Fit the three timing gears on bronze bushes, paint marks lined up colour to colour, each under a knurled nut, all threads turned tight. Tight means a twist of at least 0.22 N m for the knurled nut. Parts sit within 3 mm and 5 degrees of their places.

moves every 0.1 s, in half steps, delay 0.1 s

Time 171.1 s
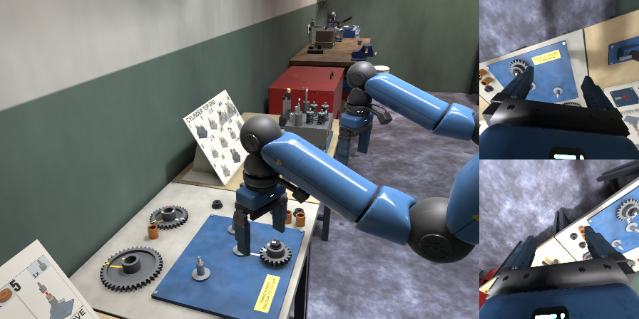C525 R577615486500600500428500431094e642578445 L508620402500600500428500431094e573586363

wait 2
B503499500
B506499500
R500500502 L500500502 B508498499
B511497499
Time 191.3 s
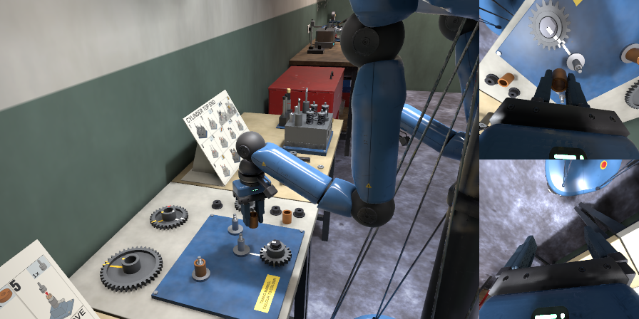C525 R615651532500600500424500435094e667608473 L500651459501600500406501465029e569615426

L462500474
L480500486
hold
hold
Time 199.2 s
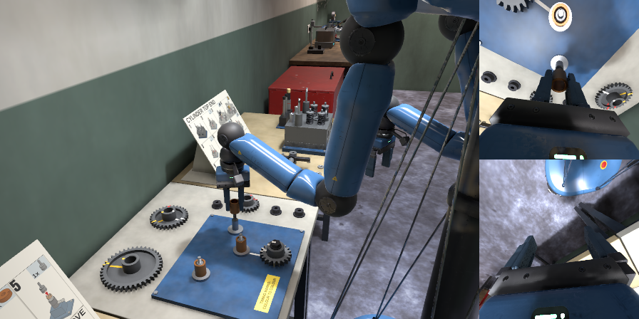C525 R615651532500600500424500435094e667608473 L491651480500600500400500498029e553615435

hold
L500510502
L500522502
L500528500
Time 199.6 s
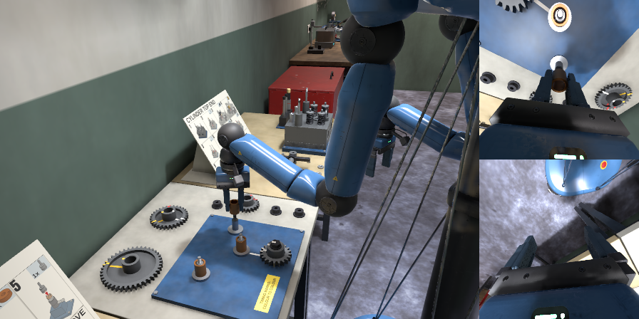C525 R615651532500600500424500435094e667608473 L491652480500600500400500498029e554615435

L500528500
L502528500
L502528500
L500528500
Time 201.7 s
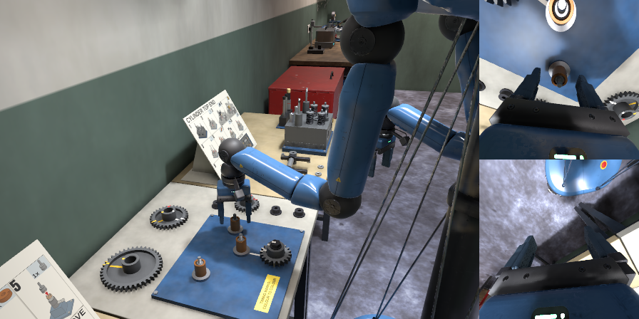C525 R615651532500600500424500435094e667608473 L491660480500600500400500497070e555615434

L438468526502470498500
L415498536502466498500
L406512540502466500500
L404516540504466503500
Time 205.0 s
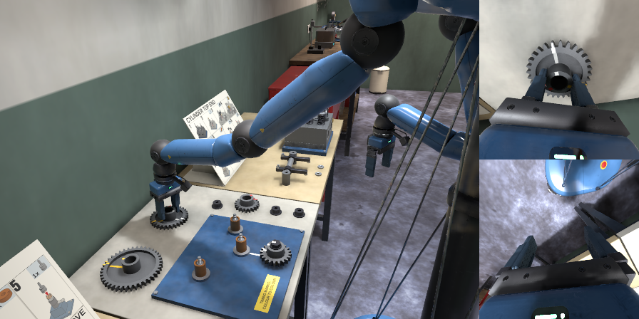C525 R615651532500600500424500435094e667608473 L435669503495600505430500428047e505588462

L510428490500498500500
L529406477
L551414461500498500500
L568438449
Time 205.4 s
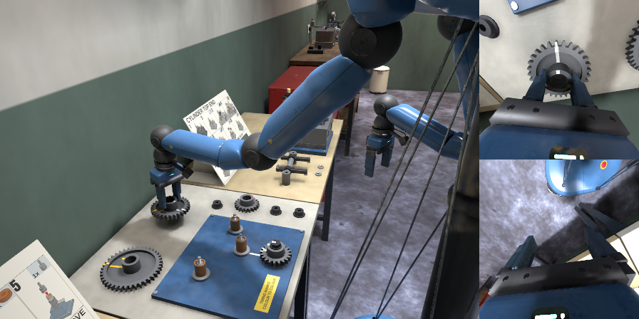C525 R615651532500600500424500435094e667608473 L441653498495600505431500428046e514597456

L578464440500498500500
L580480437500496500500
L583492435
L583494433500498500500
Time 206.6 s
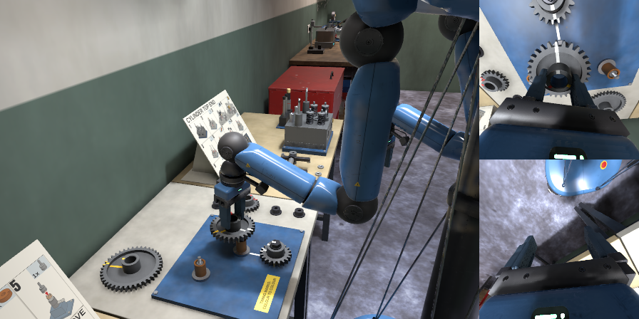C525 R615651532500600500424500435094e667608473 L491649458495600505435500424046e563616429

L519496486
hold
L500494500
hold
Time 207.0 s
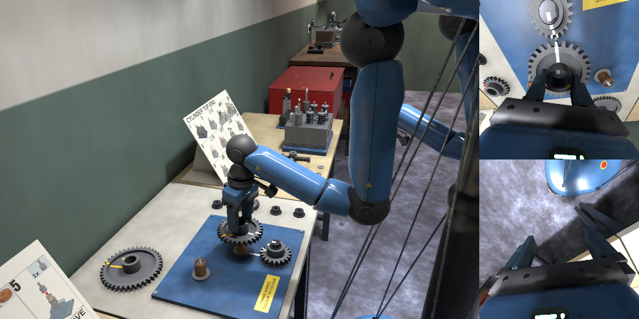C525 R615651532500600500424500435094e667608473 L495649455495600505436500424046e569615427

hold
hold
L504492499
hold
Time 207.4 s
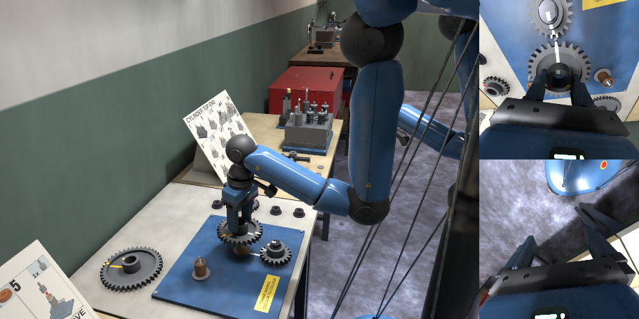C525 R615651532500600500424500435094e667608473 L495649455495600505436500424046e569615427

hold
hold
L502502500500494502500
L502512500500488502500
L504518499500488500500
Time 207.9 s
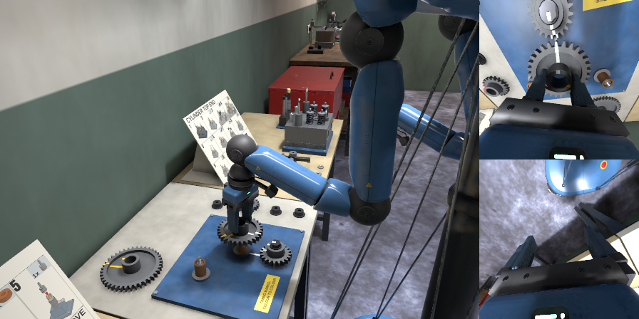C525 R615651532500600500424500435094e667608473 L495649455494600504437500422046e570615426

L502520500500490500500
L502522500500494500500
L502522498
L500522498
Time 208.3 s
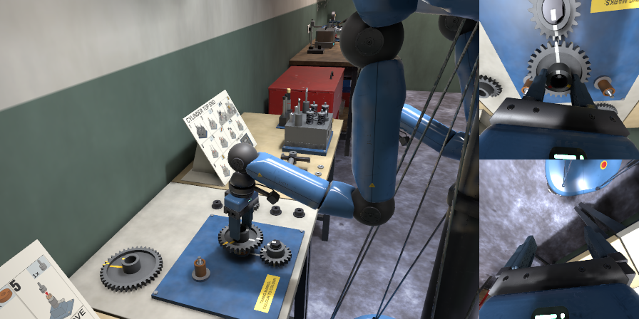C525 R615651532500600500424500435094e667608473 L495656455494600504443500418046e572615426

L500522500
L502522500
L502518500
L502508498
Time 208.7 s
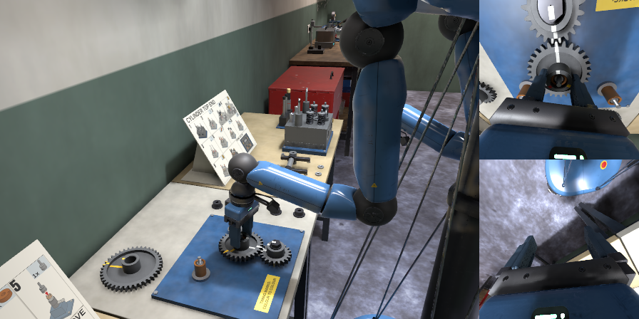C525 R615651532500600500424500435094e667608473 L495663455494600504443500418046e573615425

hold
hold
L502502500500500500515
hold
hold
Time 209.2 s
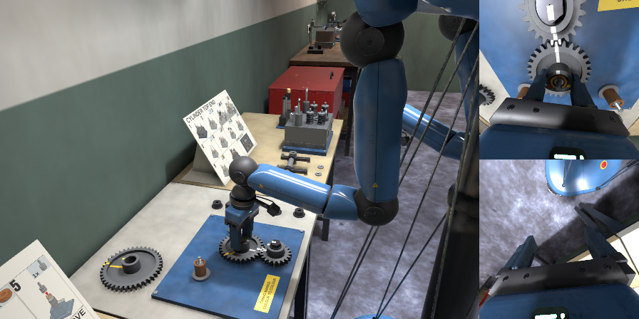C525 R615651532500600500424500435094e667608473 L495664455494600504443500418046e573615425

hold
hold
hold
R500498500 L500488500500500500509
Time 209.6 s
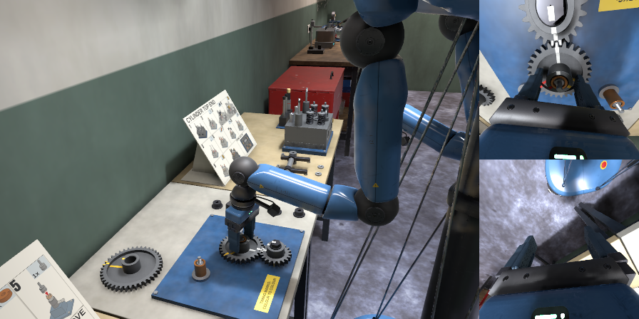C525 R615651532500600500424500435094e667608473 L496664455494600504443500418061e573615425

L500470500
L490450498
L476432497498498500500
L453444492
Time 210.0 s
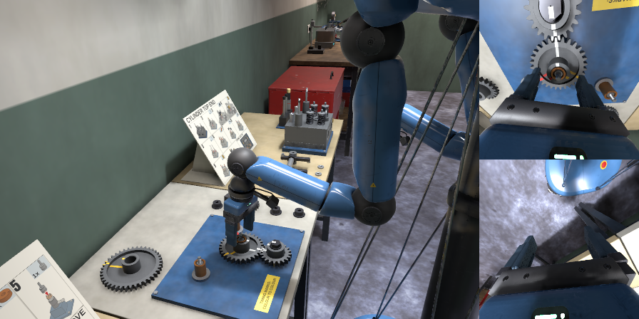C525 R615650532500600500424500435094e667608473 L494656455494600504443500418070e572615426

L423482488498496498500
L403508486499496496500
L395514485498496498500
L397514483498496500500
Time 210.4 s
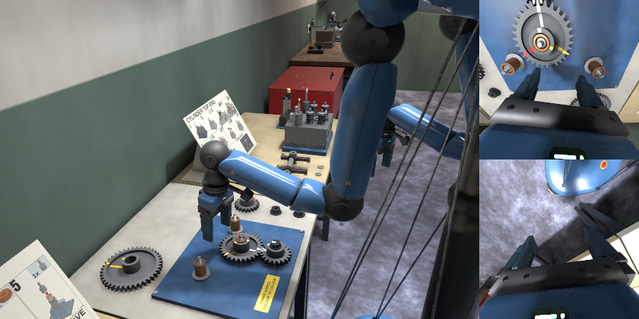C525 R615650532500600500424500435094e667608473 L473653452496600503446500416070e551615432

L399512483498496500500
L399512483498498500500
L399514483498498498500
L397514483498496498500
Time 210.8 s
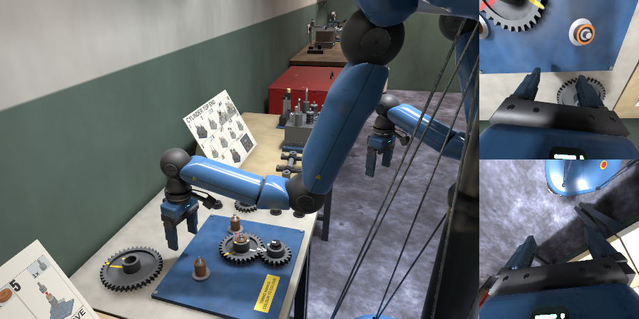C525 R615650532500600500424500435094e667608473 L453655449498600501447500415070e535611434

L397514485498496500500
L399514485498496500500
L405514487
L421512488500498500500
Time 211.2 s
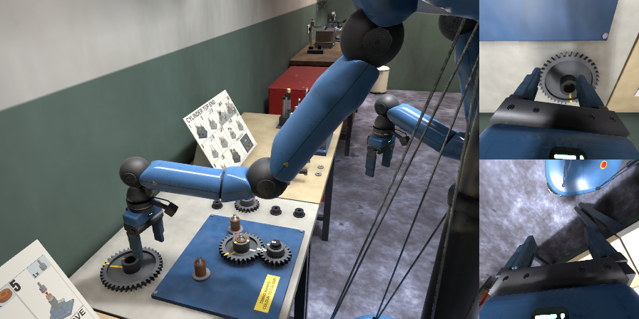C525 R615650532500600500424500435094e667608473 L428659445500600500450500413070e508598436

L443514490
L468512496500498502500
L488506500
hold
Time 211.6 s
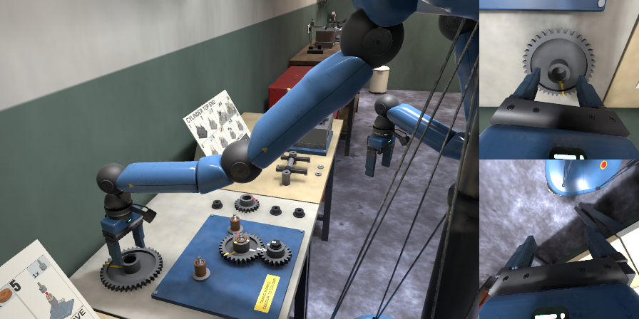C525 R615650532500600500424500435094e667608473 L420661443500600500451500413070e499590436

L502498502
hold
hold
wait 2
L500500500
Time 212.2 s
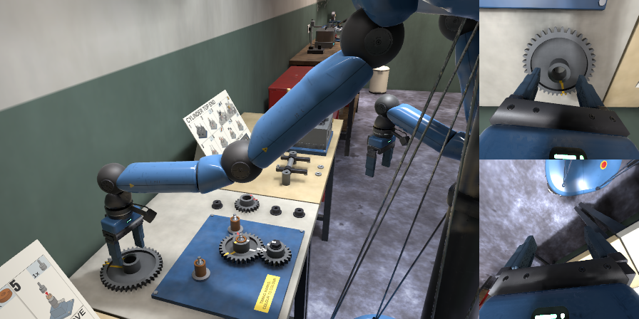C525 R615650532500600500424500435094e667608473 L420661443499600500451500413070e499590436

hold
L498500500
hold
hold
L502516500
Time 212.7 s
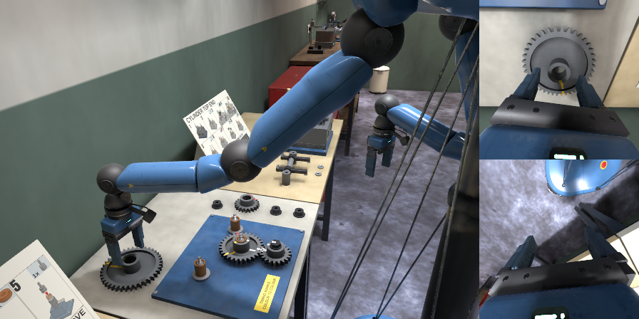C525 R615650532500600500424500435094e667608473 L419661443500600500451500413070e498590436

L502532500
L502536500
L500532500
L500520500500500498500
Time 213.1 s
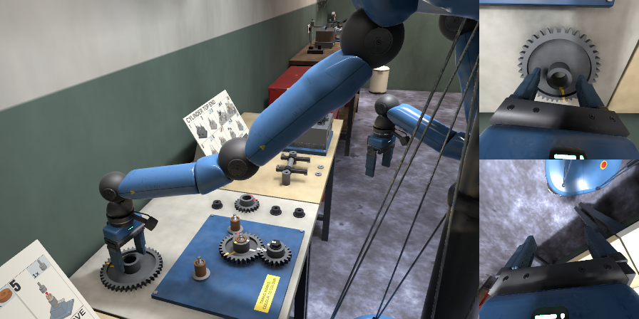C525 R615650532500600500424500435094e667608473 L420668443500600500451500413070e497588436

hold
hold
L502500500500500500467
hold
L500500500
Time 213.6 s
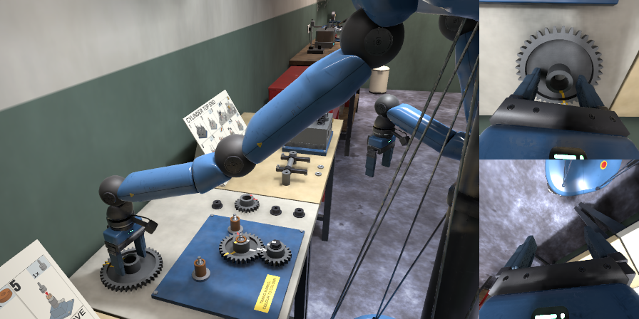C525 R615650532500600500424500435094e667608473 L420670443500600500451500413070e495587436

hold
hold
hold
hold
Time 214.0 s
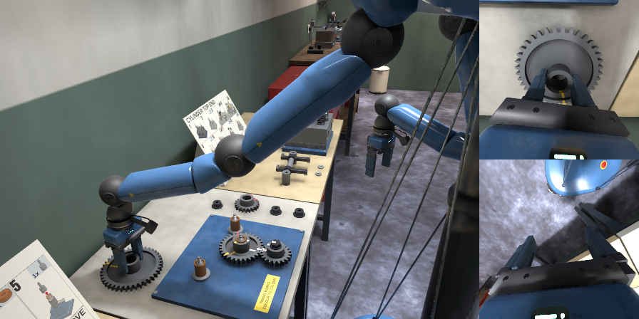C525 R615650532500600500424500435094e667608473 L420670443500600500451500413047e495586436

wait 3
L502484500500504500500
L504464499500512502500
L506440499500536502500
L515428497500562500500
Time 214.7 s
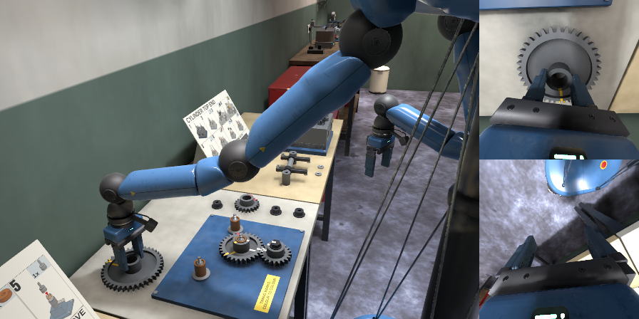C525 R615650532500600500424500435094e667609473 L421667443500600500444500417046e498589436

L530424492500574502500
L545422489500578502500
L560458488500580500500
L549486490500560498500
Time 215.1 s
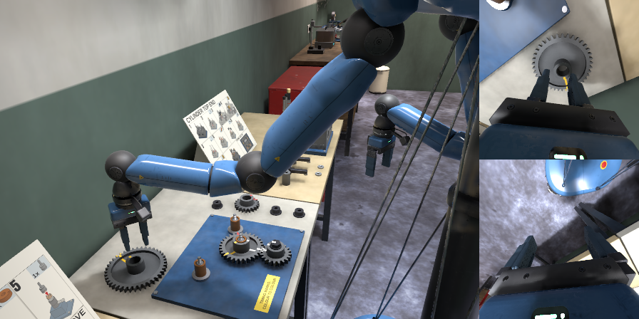C525 R615650532500600500424500435094e667608473 L428651442499600500408499460037e507597435

L522500494498528498500
L503502496
hold
hold
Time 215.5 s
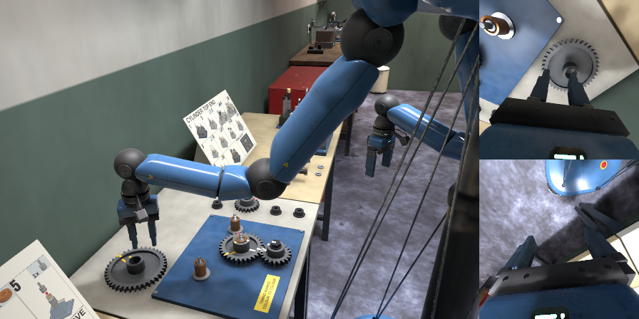C525 R615650532500600500424500435094e667608473 L433651440500600499402499480037e512601434

L502498500
L498502502500496500533
L487512503500488500500
L474524505500474500500
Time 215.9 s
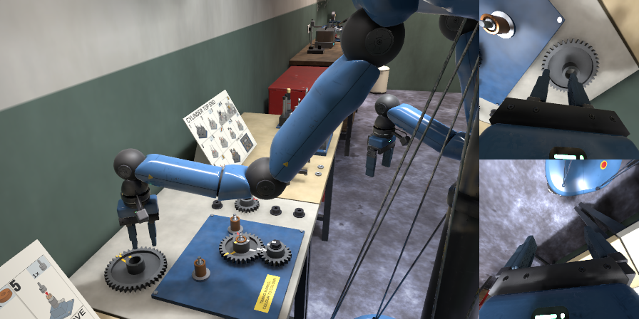C525 R615650532500600500424500435094e667608473 L432651441500600499403500477037e512601434

L464536507500458500500
L462540508502452500500
L470532508502460500500
L483520505500474500500
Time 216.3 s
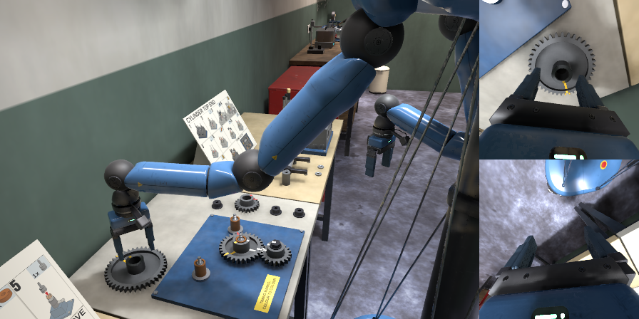C525 R615650532500600500424500435094e667608473 L425659442500600500414500449070e505596435

L493508503500488502500
hold
hold
L500500500500500500500
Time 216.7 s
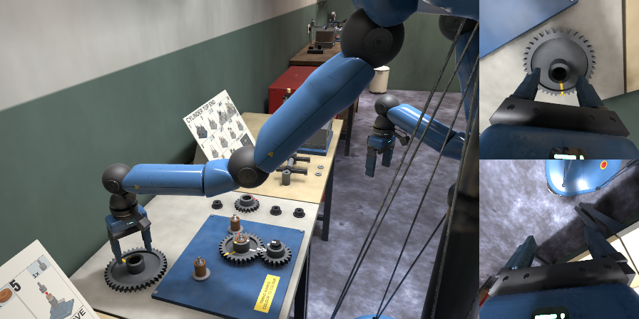C525 R615650532500600500424500435094e667608473 L423661443500600500419500442070e502593435

hold
L498508500
L498520500
L500530500
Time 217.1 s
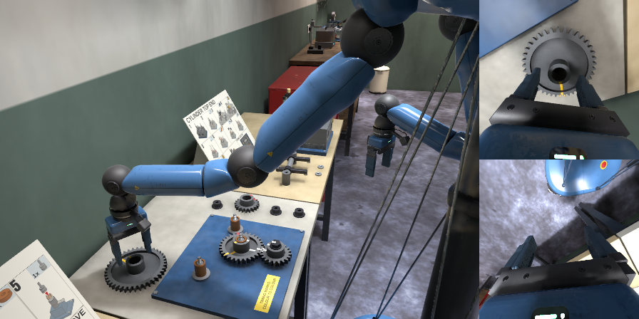C525 R615650532500600500424500435094e667608473 L423663443500600500419500441070e502593435

L500538500
L500536500
L500528500
L500516500
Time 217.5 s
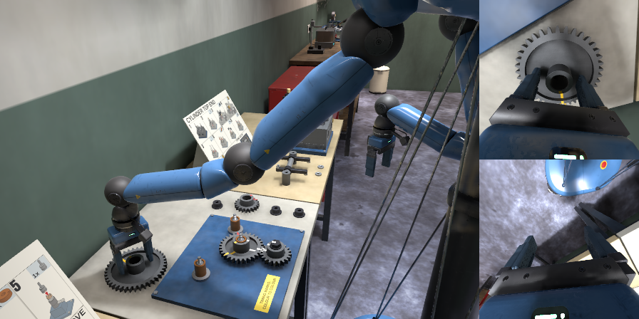C525 R615650532500600500424500435094e667608473 L423671443500600500419500442070e500591435

hold
hold
L500500498500500500460
L500500500500500500460
L500500500500500500460
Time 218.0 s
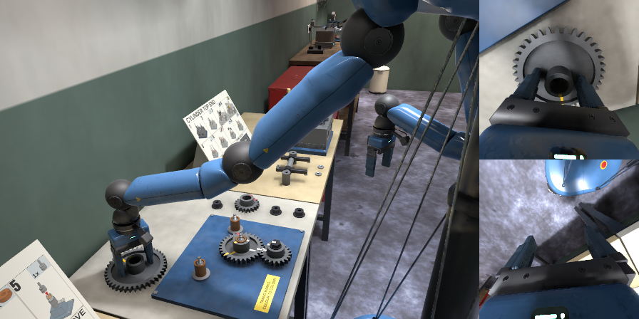C525 R615650532500600500424500435094e667608473 L423672442500600500419500442070e499591435

hold
L500500500500500500470
hold
hold
hold
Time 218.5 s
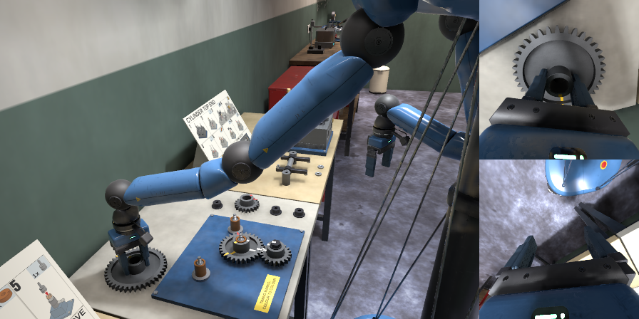C525 R615650532500600500424500435094e667608473 L423672443500600500419500441047e499590435

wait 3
L500498500
L500496500
L500490500
L500486500
L500480500
